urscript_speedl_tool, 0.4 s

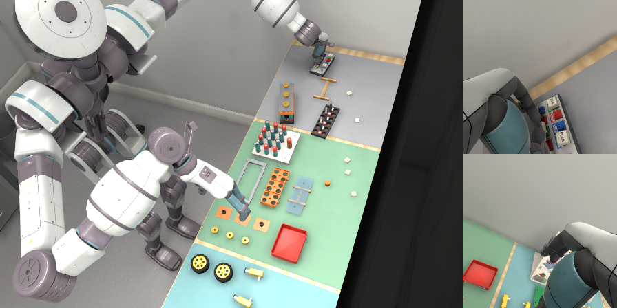R -181 1149 641, 0 100 0, 84 0 -54, 119, tips 21 -14 152, 30 130 154, 6 130 155. L 184 1519 1530, -2 100 -5, -38 -6 -92, 2, tips 24 -42 133, 27 -74 135, 9 -55 79. Base. Camera 1558, -11 82 57, 99 14 0

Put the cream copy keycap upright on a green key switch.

speedl(in_tool([0.000, 0.000, 0.000, 0.00, 0.00, 0.00]), a=5) # right
rq_move(0) # right
set_thumb([0.000, 0.000, 0.000]) # right
set_index([0.000, 0.000, 0.000]) # right
set_middle([0.000, 0.000, 0.000]) # right
speedl(in_tool([0.000, -0.002, 0.023, 0.00, 0.00, -0.01]), a=5) # left
rq_move(255) # left
set_thumb([0.000, 0.000, 0.000]) # left
set_index([0.000, 0.000, 0.000]) # left
set_middle([0.000, 0.000, 0.000]) # left
set_base([0.000, 0.000, 0.000])
